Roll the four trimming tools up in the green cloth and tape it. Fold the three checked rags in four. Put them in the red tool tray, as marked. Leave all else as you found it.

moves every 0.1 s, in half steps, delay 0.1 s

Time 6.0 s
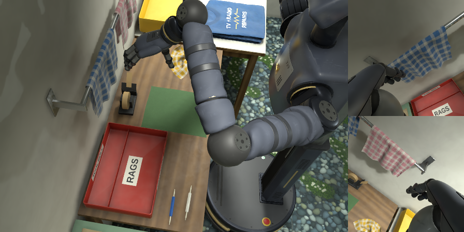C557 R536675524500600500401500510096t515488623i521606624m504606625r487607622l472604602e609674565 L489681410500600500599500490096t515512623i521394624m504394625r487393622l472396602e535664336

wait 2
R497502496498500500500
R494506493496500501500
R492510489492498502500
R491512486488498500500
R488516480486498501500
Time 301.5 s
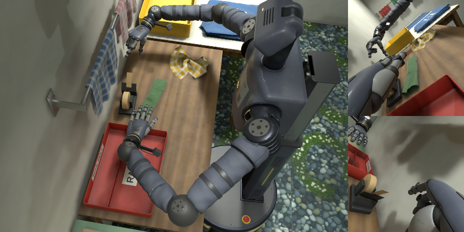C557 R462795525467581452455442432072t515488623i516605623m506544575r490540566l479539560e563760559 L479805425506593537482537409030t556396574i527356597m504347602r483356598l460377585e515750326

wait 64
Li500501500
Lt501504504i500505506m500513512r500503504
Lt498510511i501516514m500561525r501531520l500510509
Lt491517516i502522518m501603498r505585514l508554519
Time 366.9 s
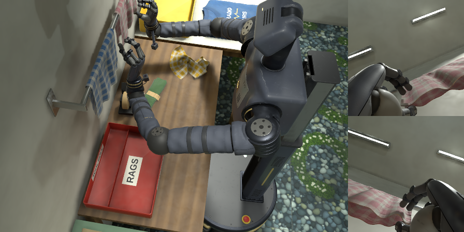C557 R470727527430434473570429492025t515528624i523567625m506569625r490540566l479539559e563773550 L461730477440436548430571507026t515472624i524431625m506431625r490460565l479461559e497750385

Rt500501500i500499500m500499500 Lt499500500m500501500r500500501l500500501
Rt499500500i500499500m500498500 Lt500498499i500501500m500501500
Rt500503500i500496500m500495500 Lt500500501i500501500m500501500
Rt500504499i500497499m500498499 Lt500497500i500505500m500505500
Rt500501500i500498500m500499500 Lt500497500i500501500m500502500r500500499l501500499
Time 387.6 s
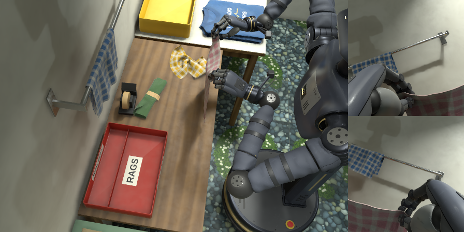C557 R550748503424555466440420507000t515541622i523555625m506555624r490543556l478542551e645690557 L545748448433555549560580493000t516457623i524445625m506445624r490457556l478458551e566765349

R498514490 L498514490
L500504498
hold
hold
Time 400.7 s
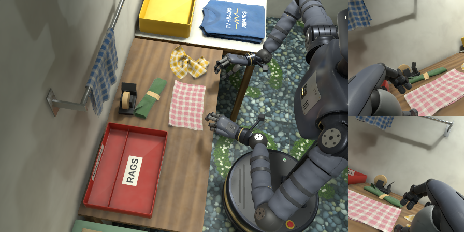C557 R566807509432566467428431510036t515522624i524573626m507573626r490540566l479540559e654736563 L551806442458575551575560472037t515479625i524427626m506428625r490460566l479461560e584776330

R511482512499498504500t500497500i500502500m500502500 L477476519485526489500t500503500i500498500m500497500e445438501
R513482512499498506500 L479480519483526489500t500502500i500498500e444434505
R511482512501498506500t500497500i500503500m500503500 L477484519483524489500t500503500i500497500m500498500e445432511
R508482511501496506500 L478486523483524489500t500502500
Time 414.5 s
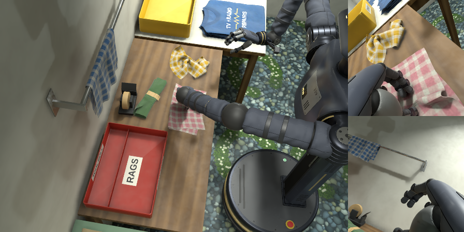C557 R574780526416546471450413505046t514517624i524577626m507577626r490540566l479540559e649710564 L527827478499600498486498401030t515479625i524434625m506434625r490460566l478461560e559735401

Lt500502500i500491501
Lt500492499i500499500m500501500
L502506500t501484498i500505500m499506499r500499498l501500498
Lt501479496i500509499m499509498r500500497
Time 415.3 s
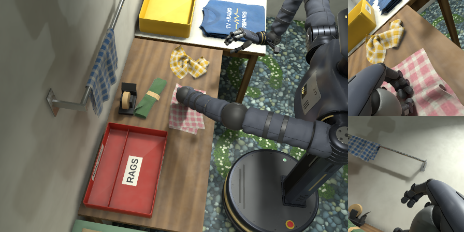C557 R574781527416546471450413505046t514517624i524577626m507577626r490540566l479540559e649710564 L527827478500600498486498401005t516459620i523438623m506440622r490460563l479461557e559736401

L500508498t499517504i500491502m500490503
Lt499516503i501491502m500491502
Lt499513502i501490502m500492502r500500502l500500502
Lt499511501i501490502m500493502
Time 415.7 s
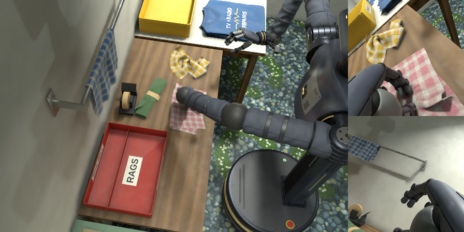C557 R574780526416546471450413505046t514517624i524577626m507577626r490540566l479540559e649710564 L527827478499600498486498401024t515473624i523435624m506433624r490460565l479461559e559736401

Lt499509501i501490502m500493502l500500501
Lt500508501i501489502m500492502
L502510500t500508500i501486501m500490501
L502508500i501486501m500490501
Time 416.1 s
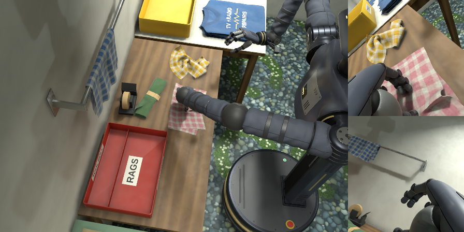C557 R574780526416546471450413505046t514517624i524577626m507577626r490540566l479540559e649710564 L527827478499600498487498401036t514481625i523431625m506429625r490460566l479461560e559736401

Li501488501
Lt500501500i501488501m500492501
L502508500
L502508500t501504500i500488500m500491501
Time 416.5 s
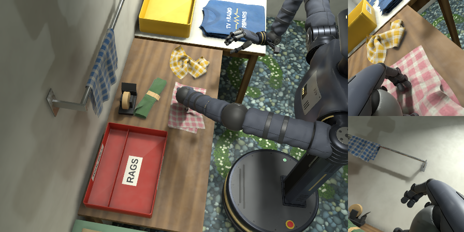C557 R574780526416546471450413505046t514517624i524577626m507577626r490540566l479540559e649710564 L527827478499600499486499401050t515485624i524420626m506420625r490460566l479461560e559735401

Li500491499m500493500
Lt500506500i500490499m500491500
L502506500t500505500i500493499
L502506500t500508500i500492499m500491500
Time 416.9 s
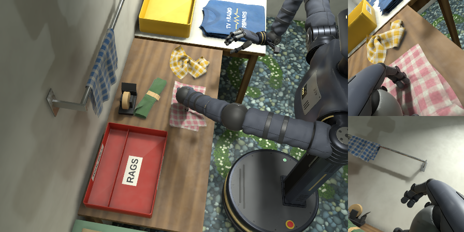C557 R574780526416546471450413505046t514517624i524577626m507577626r490540566l479540559e649710564 L527827478499600499486499401061t515488624i524411625m506414625r490460566l479461560e559735401

L500508500t500510500m500491500
Lt500506500i500501500
Lt500499500m500496501
Lt500490500i500507501m500504501r500500498l500500499
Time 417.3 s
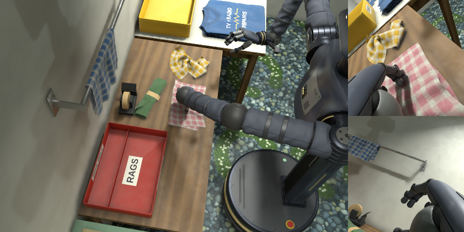C557 R574780526416546471450413505046t514517624i524577626m507577626r490540566l479540559e649710564 L527827478499600499486499401075t515497625i524406625m506409624r490460566l479461560e559736401

Lt501483499i500509501m500508500r500500497l500500497
Lt501482499i499510501m500510500l501500497
Li499509500m500509500r500500497
Lt500495499i500509500m500506500r500500497l501499497
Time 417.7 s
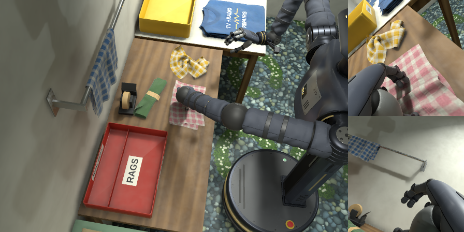C557 R574780527416546471450413505046t514517624i524577626m507577626r490540566l479540559e649710564 L527827478499600499486499401054t516482624i524411625m506415624r491460564l479461557e559736401

Lt499500500i500508500m500504500
L499508496t499502500i500507500m500503500r500500497l500500498
Lr499499498l500499498
Lt500502500l500499499
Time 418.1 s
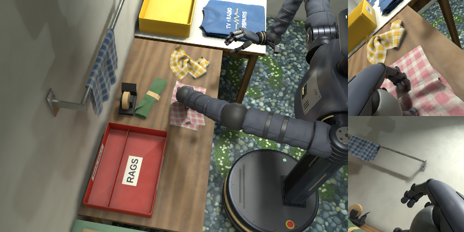C557 R574780526416546471450413505046t514517624i524577626m507577626r490540566l479540559e649710564 L527827478500600499486499401043t515477624i524416625m506422624r491460561l479460554e559736401

Li500504500r499499501l500500501
L500498498500500500500t500503501i500503500m500500501
L499490496498498500500t500507501i500501500m500496501r500500503l501501502
L499480494498494500500t500509500i500499500m500495500r500501505l500501504e493476485
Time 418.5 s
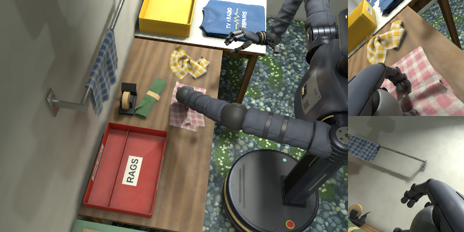C557 R574781526416546471450413505046t514517624i524577626m507577626r490540566l479540559e649710564 L527826478500600499487499401045t515480624i523419625m506422625r490459561l479460555e559736401

L503466493502490500500t500508500i500497500m500495500l500501504e486468472
L504460489508484498500i500499500m500498500r500500502e481466457
L505462485512478498500t500502500r500500502e480468445
L510468480516474497500l501500501
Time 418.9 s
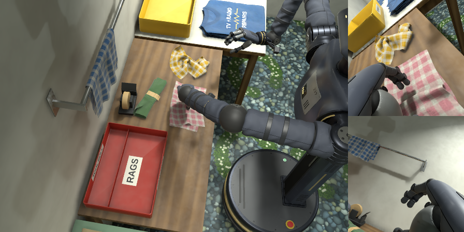C557 R574781526416546471450413505046t514517624i524577626m507577626r490540566l479540559e649710564 L527820476500600502496502400057t515489624i523417625m506417625r490460565l478461559e556729395

L516472476518472496500r500500501
L519476474518472496500t500499500i500501500m500501500
L521480473518472496500
L523482471515472495500t500496500i500502500m500501500
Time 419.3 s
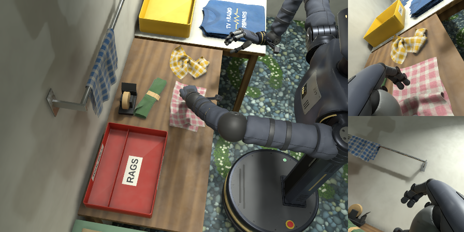C557 R574781526416546471450413505046t514517624i524577626m507577626r490540566l479540559e649710564 L531813471501599517519516403056t515489624i523418625m506418625r490460566l479461560e553721380

L526486468515472495500t500499500i500501500
L526488468516472497500m500501500
L528490470518472496500
L529492472518474496500t500499500i500501500m500501500
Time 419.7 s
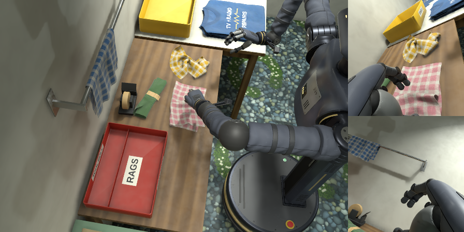C557 R574781526416546471450413505046t514517624i524577626m507577626r490540566l479540559e649710564 L537810465499596528539526412054t515487624i523419625m506419625r490460566l479461560e552718371

L529496474516474497500t500499500
L530500476516474501500m500501500e500538451
L532502477518476509500e505558446
L534504477519480512500e511576443
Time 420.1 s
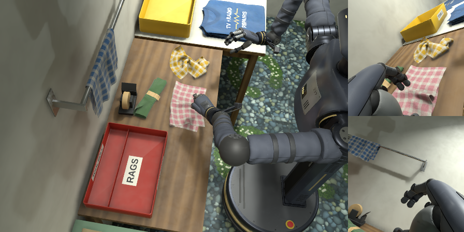C557 R574781527416546471450413505046t514517624i524577626m507577626r490540566l479540559e649710564 L543810460491592539554538425052t515487624i523420625m506420625r490460566l479461560e553726360

L534502477518480517500e518590441
L534504477518480517500t500499500i500501500m500501500
L536504478520480516500
L539504480520480516500t500497500i500501500m500501500
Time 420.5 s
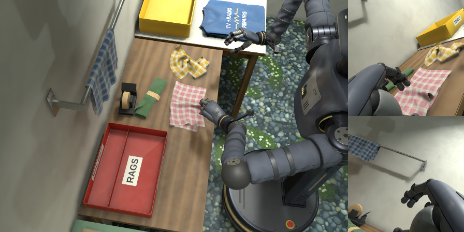C557 R574780526416546471450413505046t514517624i524577626m507577626r490540566l479540559e649710564 L549810456476585548559551437051t515486624i523420625m506420625r490460566l479461560e556739351

L541504479520478516500t500499500
L541506479518478519500e528572498
L543508479518480519500e529568504
L545508482520480516500i500501500e532570508
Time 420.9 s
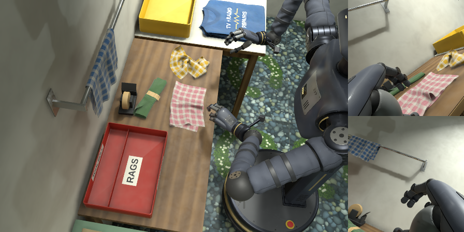C557 R574780526416546471450413505046t514517624i524577626m507577626r490540566l479540559e649710564 L558810451456572554559568457049t515485624i523421625m506421625r490460566l479461560e563759348

L545510482520480516500e537572511
L545510482520480516500t500497500m500502500e545574511
L545512482520480516500t500499500m500501500e556578505
L546512484518480517500e566578501
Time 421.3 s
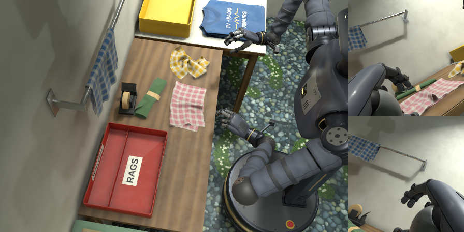C557 R574781526416546471450413505046t514517624i524577626m507577626r490540566l479540559e649710564 L566811448442560556556579474047t515484624i523422625m506422625r490460566l479461560e569770350

L542512487515482515500t500501500e567570498
L532510489513486512500i500501500e557554498
L521506494508490509500e540536498
L511504496e524518497
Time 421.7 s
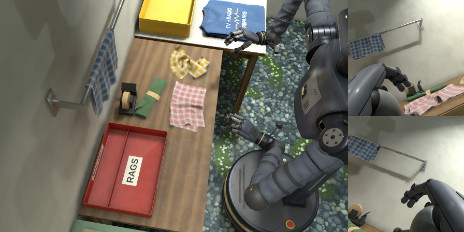C557 R574781526416546471450413505046t514517624i524577626m507577626r490540566l479540559e649710564 L573813445430548554550586489047t515484624i523422625m506422625r490460566l479461560e583785349

L504502497502498502500
hold
hold
hold
R498502498
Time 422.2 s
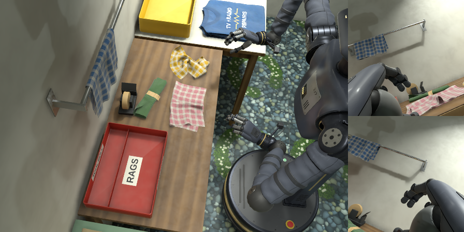C557 R574781526416546471450413505046t514517624i524577626m507577626r490540566l479540559e649710564 L574814445429546553549587491047t515484624i523422625m506422625r490460566l479461560e586787349

R495506497502500498500
R491510496501498496500
R486516493503496493500
R480522490504496491500
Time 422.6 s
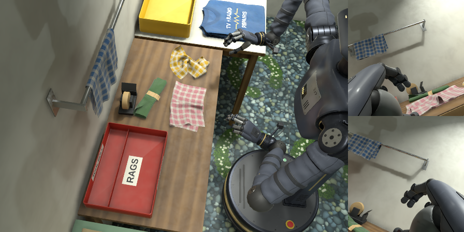C557 R573782526418548470448414504046t514517624i524577626m507577626r490540566l479540559e650711564 L574814445429546553549587491047t515484624i523422625m506422625r490460566l479461560e586787349

R473528487506496491500e513526503
R468532484506494489500e515534503
R465534481507492484500e515538501
R461538479509490482500e504536501
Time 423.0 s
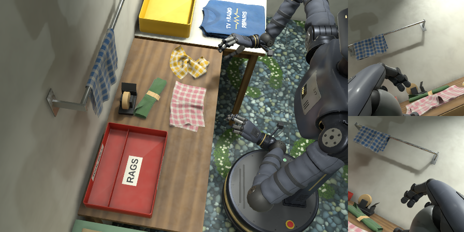C557 R567789523423556469442419499046t514517624i524577626m507577626r490540566l479540559e652716564 L574814445429546553549587491047t515484624i523422625m506422625r490460566l479461560e586787349

R456538476509490482500e502542502
R454540475510490482500 L500500500
R449534472512488481500
R449536470512488479500
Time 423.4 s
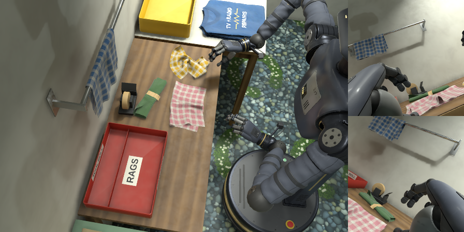C557 R557798517433568468432428488046t514517624i524577626m507577626r490540566l479540559e653726564 L574813445429546553549587491047t515484624i523422625m506422625r490460566l479461560e586787349

R447530470512486477500
R446526468514486477500
R448520468516486476500e470546494
R450516467516484476500
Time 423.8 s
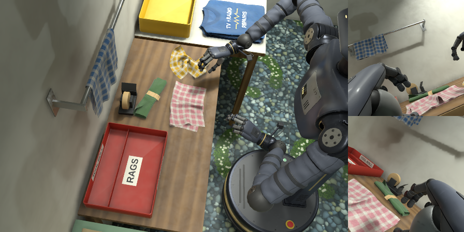C557 R545805510451582470422443473046t514517624i524577626m507577626r490540566l479540559e648740563 L574814445429546553549587491047t515484624i523422625m506422625r490460566l479461560e586787349

R453508469518482478500
R457502470518484478500
R460494474518484478500
R464490475518484478500
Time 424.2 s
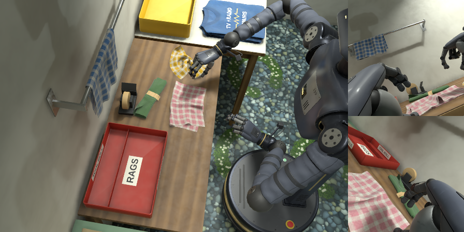C557 R537806504467591475419459459046t514517624i524577626m507577626r490540566l479540559e641746561 L574813445429546553549587491047t515484624i523422625m506422625r490460566l479461560e586787349

R468486476518484480500
R475480479516484480500
R480476482517486482500
R485474485517488484500e456514483
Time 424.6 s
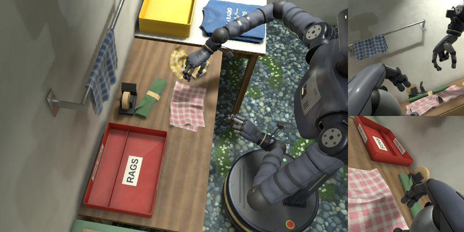C557 R531802499485598485420479444046t514517624i524577626m507577626r490540566l479540559e627751558 L574814445429546553549587491047t515484624i523422625m506422625r490460566l479461560e586787349

R487474486515488485500
R490474490513488485500
R492476491514490489500
R494478493511492492500
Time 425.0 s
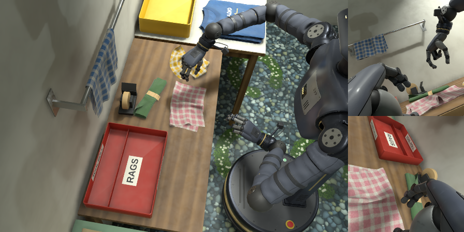C557 R529798498495600494423492436046t514517624i524577626m507577626r490540566l479540559e620753555 L574814445429546553549587491047t515484624i523422625m506422625r490460566l479461560e586787349

R497480495509494492500e477504488
R498486498507496494500
R500492498504498497500
hold
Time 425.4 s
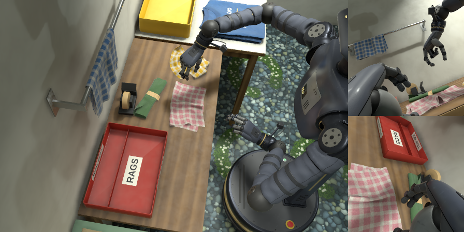C557 R529794497500600500426500433046t514517624i524577626m507577626r490540566l479540559e615753553 L574814445429546553549587491047t515484624i523422625m506422625r490460566l479461560e586787349

hold
hold
R500510498
R497526495
R495550487
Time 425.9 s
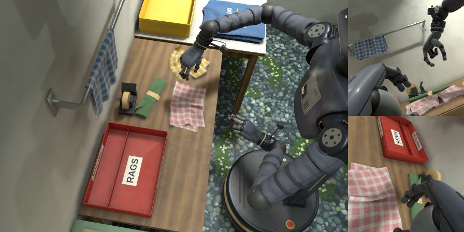C557 R529795497500600500426500433046t514517624i524577626m507577626r490540566l479540559e615753552 L574814445429546553549587491047t515484624i523422625m506422625r490460566l479461560e586787349

R492568483502500498500
R492580481
R492580479
R494580481
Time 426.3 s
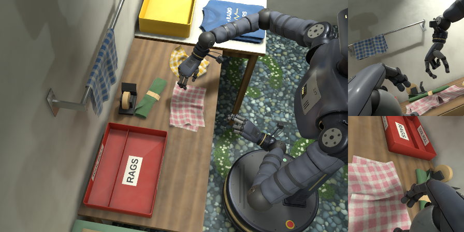C557 R527812493501600500426501433046t514517624i524577626m507577626r490540566l479540559e612761548 L574814445429546553549587491047t515484624i523422625m506422625r490460566l479461560e586787349

R492574483
R495556487
R498536490
R497516496
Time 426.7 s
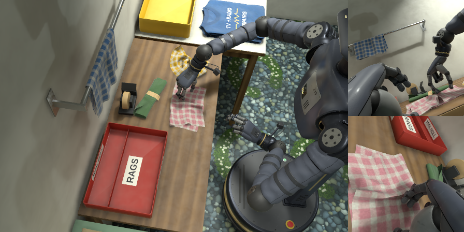C557 R526824490501600500426501433046t514517624i524577626m507577626r490540566l479540559e611765544 L574814445429546553549587491047t515484624i523422625m506422625r490460566l479461560e586787349

hold
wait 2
R500500500
R500504500
R500506500
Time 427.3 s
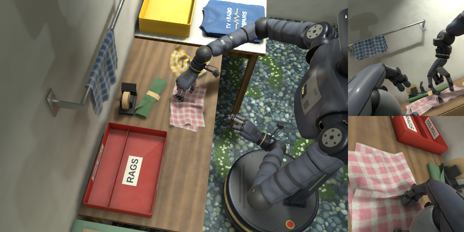C557 R525825490501600501426501433046t514517624i524577626m507577626r490540566l479540559e611766543 L574814445429546553549587491047t515484624i523422625m506422625r490460566l479461560e586787349

R502506498
R500506498
R500508500
R500508500
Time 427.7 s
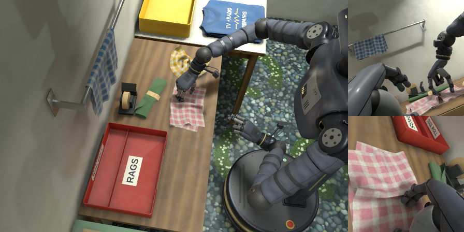C557 R525827489501600500426501433045t514517624i524577626m507577625r490540566l479540559e611767543 L574814445429546553549587491047t515484624i523422625m506422625r490460566l479461560e586787349

R500510500
Ri500501500m500502500
R500500502i500502500
Rt501500500
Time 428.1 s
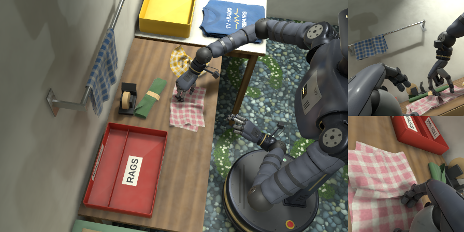C557 R525827489500600500426500433045t514516624i524576625m507577625r490540566l479540559e611767543 L574813445429546553549587491047t515484624i523422625m506422625r490460566l479461560e586787349

Ri500502500
hold
hold
Rm499501501
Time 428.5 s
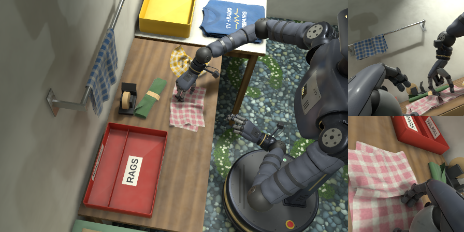C557 R525827489501600500426501433047t515516624i524578625m507578625r490540566l479540559e611767543 L574813445429546553549587491047t515484624i523422625m506422625r490460566l479461560e586787349

R502502500500502500500
R504504499502504500500
R506506501502508500500
R510508500500512500500
R514508497500516498500i500499500m500499500
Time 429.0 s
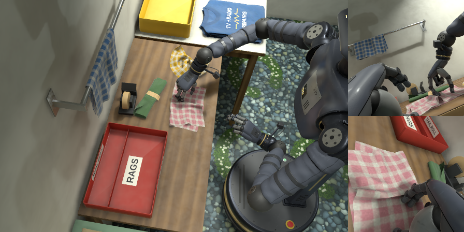C557 R526827489500600501423500436048t515516624i524579625m506579625r490540566l479540559e613767544 L574813445429546553549587491047t515484624i523422625m506422625r490460566l479461560e586787349

R518508496502520498500
R520508496502522498500m501498500
R520508496502522498500
R520510496500522498500
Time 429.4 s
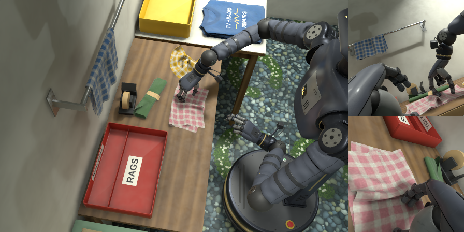C557 R528827488500600501416500446047t515516624i523578625m506579625r490540566l479540559e615768544 L574814445429546553549587491047t515484624i523422625m506422625r490460566l479461560e586787349

R520510496500522498500
R520510496501522496500
R519510494501522496500i501499500m500498500
R519510492502522498500t500499501
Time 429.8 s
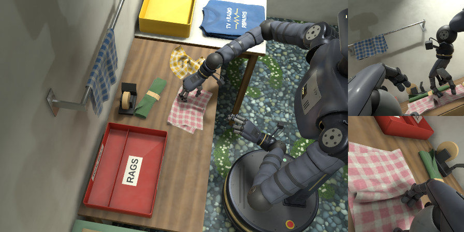C557 R532827487500600501408500462047t515516624i523578625m506578625r490540566l479540559e619771544 L574813445429546553549587491047t515484624i523422625m506422625r490460566l479461560e586787349

R521510492502524498500
R521510494500524498500i500499500
R519510492500522498500
R518510490500522498500t502498500
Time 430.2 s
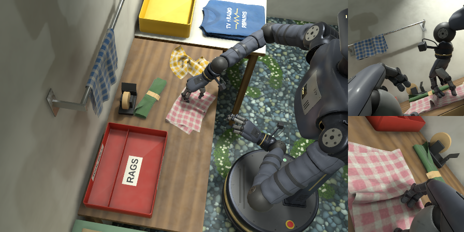C557 R535827486500600501403500476046t513517625i524578625m506577625r490540566l479540559e621774543 L574813445429546553549587491047t515484624i523422625m506422625r490460566l479461560e586787349

R518510490500522498500t503497500
R518510490500522498500
R518510490502522498500
R518510488502522498500t503498500m500500501
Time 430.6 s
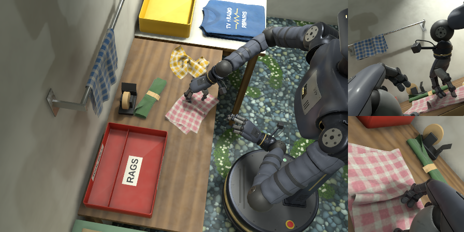C557 R538827484500600500400500491046t514516624i524577625m506577625r490540566l479540559e623777540 L574813445429546553549587491047t515484624i523422625m506422625r490460566l479461560e586787349

R518508488500524498500
R518508488500524498500
R518510488500522498500i499500500
R518510488500522498500
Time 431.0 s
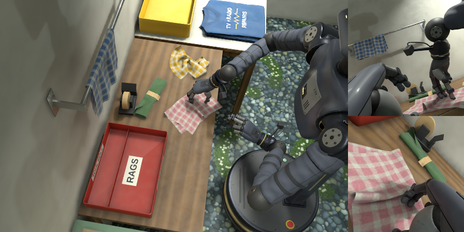C557 R541827482500600501401500510048t516515624i524577625m506578626r490540566l479540559e624783535 L574813445429546553549587491047t515484624i523422625m506422625r490460566l479461560e586787349

R518510488499522496500t500501500
R516510487499522496500
R516510487500522498500
R516510487500522498500i501500500m500499500
